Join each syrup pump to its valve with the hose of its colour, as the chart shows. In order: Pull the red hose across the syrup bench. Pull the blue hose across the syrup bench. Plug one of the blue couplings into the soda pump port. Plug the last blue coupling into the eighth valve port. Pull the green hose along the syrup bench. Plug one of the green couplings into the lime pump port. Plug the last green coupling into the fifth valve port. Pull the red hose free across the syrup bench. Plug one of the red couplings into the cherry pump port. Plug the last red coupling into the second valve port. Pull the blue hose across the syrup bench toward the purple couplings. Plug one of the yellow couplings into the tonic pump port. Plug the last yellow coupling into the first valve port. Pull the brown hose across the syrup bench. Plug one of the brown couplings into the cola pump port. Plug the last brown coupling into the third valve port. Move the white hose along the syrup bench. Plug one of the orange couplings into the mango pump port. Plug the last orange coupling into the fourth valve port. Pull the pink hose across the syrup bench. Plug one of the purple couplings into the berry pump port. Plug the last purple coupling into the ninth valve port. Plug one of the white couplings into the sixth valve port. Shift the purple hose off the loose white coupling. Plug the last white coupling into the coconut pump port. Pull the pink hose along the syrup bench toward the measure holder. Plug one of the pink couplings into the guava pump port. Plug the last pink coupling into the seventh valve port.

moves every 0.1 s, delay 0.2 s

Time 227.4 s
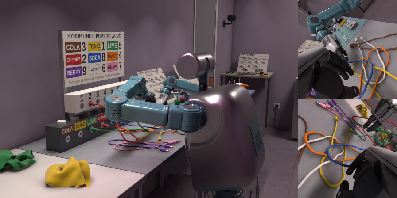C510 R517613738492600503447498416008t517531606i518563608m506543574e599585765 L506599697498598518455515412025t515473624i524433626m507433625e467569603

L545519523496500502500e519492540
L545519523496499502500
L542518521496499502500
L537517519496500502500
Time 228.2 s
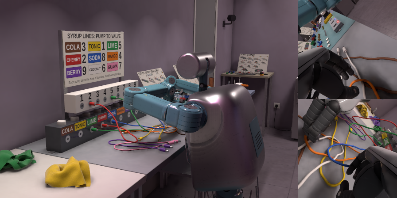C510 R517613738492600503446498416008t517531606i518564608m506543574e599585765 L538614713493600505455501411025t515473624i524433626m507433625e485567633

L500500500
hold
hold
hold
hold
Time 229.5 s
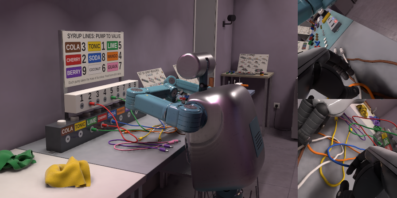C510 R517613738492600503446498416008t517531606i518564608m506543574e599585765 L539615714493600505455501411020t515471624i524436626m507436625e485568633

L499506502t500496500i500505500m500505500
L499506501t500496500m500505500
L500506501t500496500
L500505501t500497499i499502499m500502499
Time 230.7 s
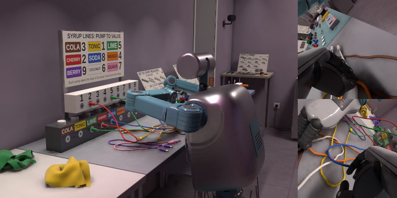C510 R517613738492600503446498416008t517531606i518564608m506543574e599585765 L538620715493600505455501411000t516457622i523448624m506447624e485570634

Li499503499
Lt501495499
Lt500499500i500502499m500501500
L500502500t500501501i500501500m500499501
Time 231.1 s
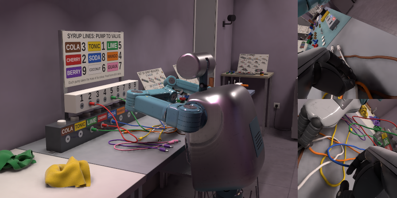C510 R517613738492600503446498416008t517531606i518564608m506543574e599585765 L538620715493600505455501411000t516457622i523448625m506449624e485570634

Lt500502501
Lt500502501
Lt500503501
hold
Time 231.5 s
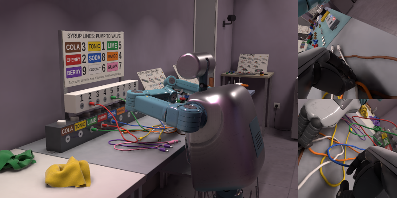C510 R517613738492600503446498416008t517531606i518564608m506543574e599585765 L538620715493600505455502411000t515457623i524447625m506449624e485570634

Li500501500
R500507500 Lt500503501m500498501
R499521500
R499530501
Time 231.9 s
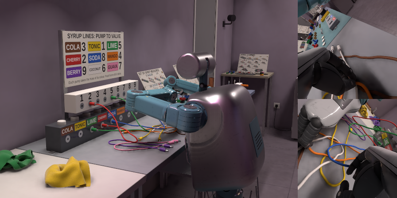C510 R517613738492600503446498416008t517531606i518564608m506543574e599585765 L538620715493600505455502411000t515458623i524447626m506449624e485570634

R499530501
R500524500
R500516499
R500510500
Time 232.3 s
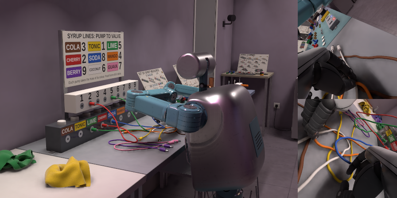C510 R517625738492600503446498416008t517531606i518564608m506543574e601588764 L538620715493600505455502411000t515458623i524447626m506449624e485570634

Ri499500500
hold
hold
Rt500503500i500497500
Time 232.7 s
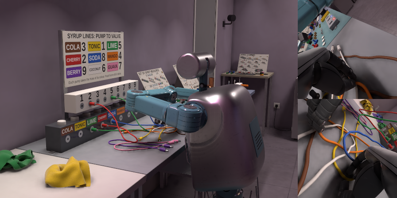C510 R517628738492600503446498416008t517531606i518564608m506543574e601589764 L538620715493600505455502411000t515458623i524447626m506449624e485570634

Rt500505500i500495500
hold
Ri501495500
Ri501495500
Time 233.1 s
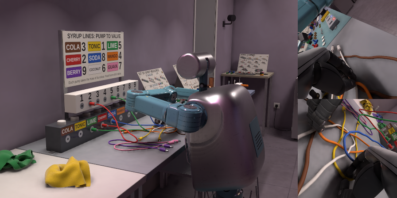C510 R517628738492600503446498416002t517535606i518560608m506543574e601589764 L538620715493600505455502411000t515458623i524447626m506449624e485570634

Rt500501500i501495500
Rt500502500i500495500
Rt500502500i500495500
Rt500503500i500495500
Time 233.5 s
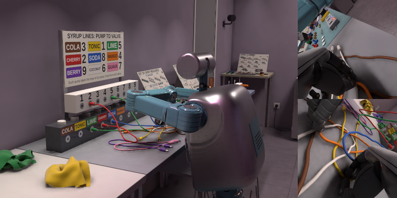C510 R517628738492600503446498416000t517536607i519555608m506543574e601589764 L538620715493600505455502411000t515458623i524447626m506449624e485570634

Ri501495499
Rt500505499i500497499
Rt501503498i501497498
Rt500506496i501494496m500500498
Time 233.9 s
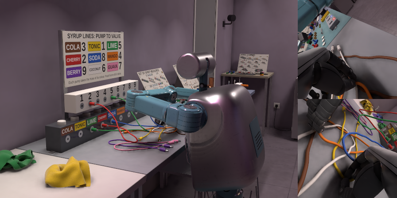C510 R517628738492600503447498416000t518537608i519553609m506543574e601589764 L538620715493600505455502411000t515458623i524447626m506449624e485570634

Rt501509494i502490494m500500497
Rt501510494m500500497
Rm500500497
Rm500500497
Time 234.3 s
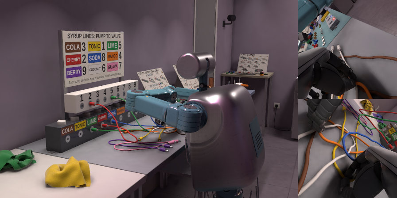C510 R517628738492600503447498416000t518537607i520553608m506543572e601589764 L538620715493600505455502411000t515458623i524447626m506449624e485570634

Rm500500497 Lt500503501
Rm500500497
R500499500m500500497
R501490502m500500497
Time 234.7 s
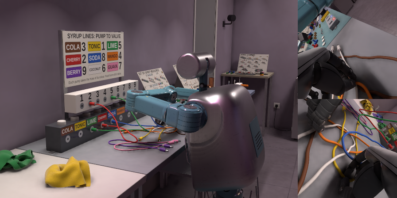C510 R517628738492600503446498416000t519537607i520553608m506543568e601589764 L538620715493600505455502411000t515458623i524447626m506449624e485570634

R502481507501500501500m500500497
R505477521501500502500
R508478533501500503500m500501498
R509478539501500503500
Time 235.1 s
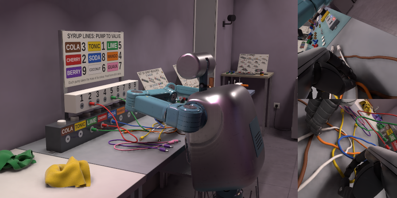C510 R518622742490599504447498415000t519538607i520552608m506543564e602587764 L538620715493600505455502411000t515458623i524447626m506449624e485570634

R509476538502500504500m500501499
R509471534503500505500
R508466529503501507500
R506462523504501508500
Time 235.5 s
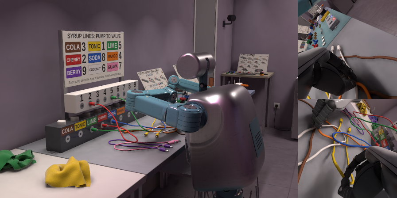C510 R522611757484599506447497415000t519538607i520552608m506545563e605584764 L538620715493600505455502411000t515458623i524448626m506449624e485570634

R506460518505500509500e504487500
R505458514505500509500 Le499504499
R504456512505501510500
R504456510505501510500
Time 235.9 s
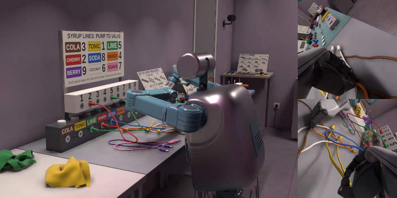C510 R524593766471595512447495415000t519538607i520552608m506545563e607579764 L538620715493600505455502411000t515458623i524448626m506449624e485570634

R505456508506501510500
R506455506506501510500
R507455504505501511500
R508454503505501511500
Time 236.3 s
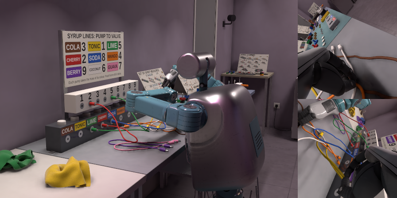C510 R525574770458588520447494416000t519538607i520552608m506545563e607576764 L538620715493600505455502411000t515459623i524448626m506448624e485571634

R509454501506501510500
R509454499506501511500
R509454498506501511500
R510455498506501511500
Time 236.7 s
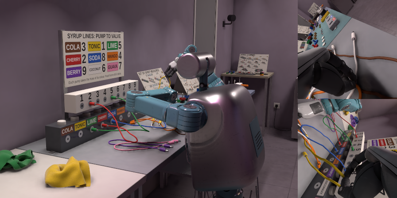C510 R529554770444578527447491416000t519538607i520552608m506545563e605572764 L538620715493600505455502411000t514460624i523448625m506448624e485571634

R510455497506501510500e492485500
R510454497505501510500e492482498 Le500499500
R509454497505501511500
R508458498506501510500
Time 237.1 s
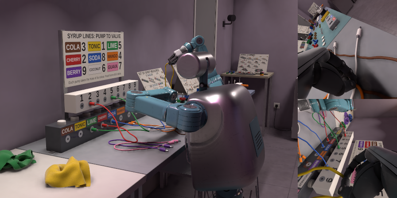C510 R533534770433566534447490416000t519538607i520552608m506545563e601566764 L538620715493600505455502411000t514460624i523448625m506448624e485570634

R507465498505502509500
R505479499
hold
hold
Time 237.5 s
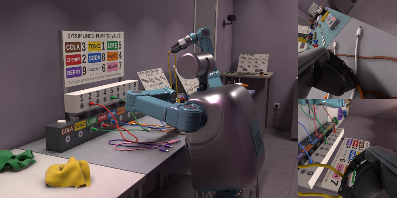C510 R535519769427556539447489416000t519538607i520552608m506545563e597559763 L538620715493600505455502411000t515459624i523448625m506448625e485570634

hold
hold
hold
hold
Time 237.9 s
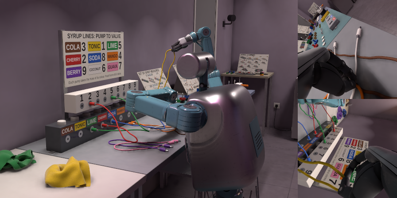C510 R535519769427556539447489416000t519538607i520552608m506545563e597559763 L538620715493600505455502411000t515459624i523448625m506448625e485570634

hold
hold
hold
hold
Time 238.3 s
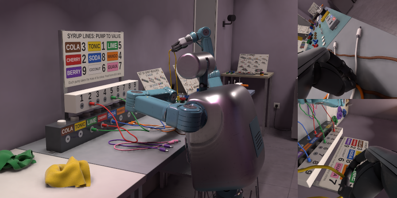C510 R535519769427556539447489416000t519538607i520552608m506545563e597559763 L538620715493600505455502411000t515459624i523448625m506448625e485570634

hold
hold
hold
hold
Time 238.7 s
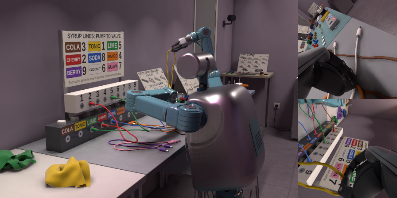C510 R535519769427556539447489416000t519538607i520552608m506545563e597559763 L538620715493600505455502411000t515459624i523448625m506448625e485570634

hold
hold
hold
hold
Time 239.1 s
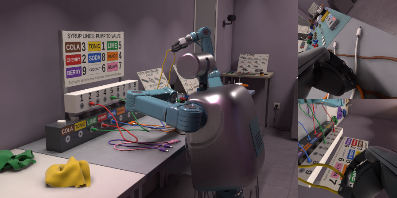C510 R535519769427556539447489416000t519538607i520552608m506545563e597559763 L538620715493600505455502411000t515459624i523448625m506448625e485570634

hold
hold
hold
hold
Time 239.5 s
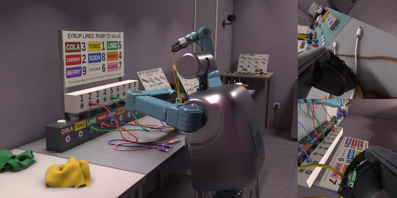C510 R535519769427556539447489416000t519538607i520552608m506545563e597559763 L538620715493600505455502411000t515459624i523448625m506448625e485570634

hold
hold
hold
hold
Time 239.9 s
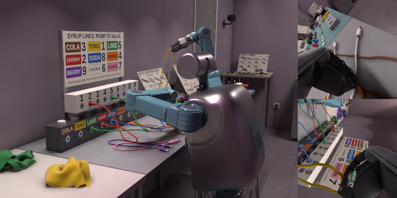C510 R535519769427556539447489416000t519538607i520552608m506545563e597559763 L538620715493600505455502411000t515459624i523448625m506448625e485570634

hold
hold
hold
hold
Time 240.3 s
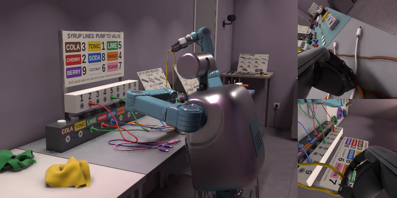C510 R535519769427556539447489416000t519538607i520552608m506545563e597559763 L538620715493600505455502411000t515459624i523448625m506448625e485570634

hold
hold
hold
hold
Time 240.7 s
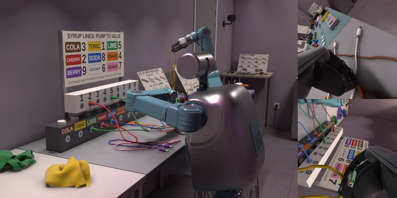C510 R535519769427556539447489416000t519538607i520552608m506545563e597559763 L538620715493600505455502411000t515459624i523448625m506448625e485570634

hold
hold
hold
hold
